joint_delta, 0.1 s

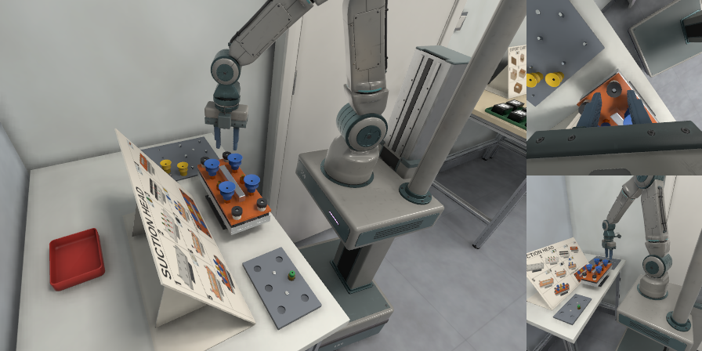R joints 13 10 -6 127 2 43 94, 413 -119 141, 1 0 -100, -92 40 -1, 38. Torso joints 526. Base. Camera 586 590 621, -30 -72 -63, -94 33 7

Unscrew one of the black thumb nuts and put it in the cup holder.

R490509488500508497577500 B500500500
